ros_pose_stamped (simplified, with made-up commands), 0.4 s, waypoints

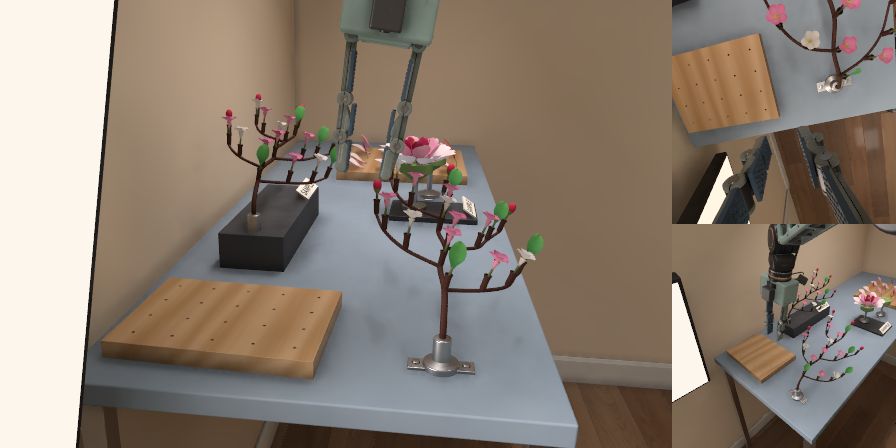R 540 -92 257, 13 9 -99, -99 -2 -14, 35. Base. Camera 472 582 401, 14 -94 -31, -99 -15 1
pose: {position: {x: 0.5401, y: -0.0916, z: 0.2568}, orientation: {x: -0.715, y: 0.695, z: -0.017, w: 0.078}}
gripper: {position: 0.0348}
base: {forward: 0.0000, left: 0.0000, turn_left: 0.000}

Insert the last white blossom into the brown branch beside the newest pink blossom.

finished: true
